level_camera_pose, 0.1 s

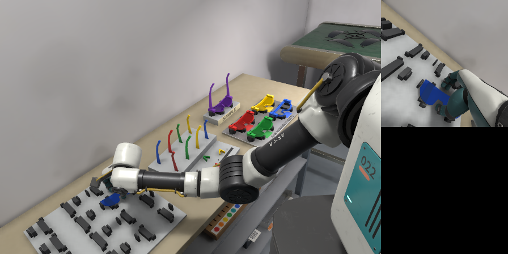R -305 675 629, 0 100 0, -75 0 66, 43, tips 15 18 124, 23 75 125, 6 76 125, -10 40 67, -21 39 59. Base. Camera 697, -5 56 82, 100 9 0
R424669407500600500425500566043t500500500i500500500m500500500r500500500l500500500 B500500500

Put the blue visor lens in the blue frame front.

R424669407500600500425500566042t501503500i501499500m500498500
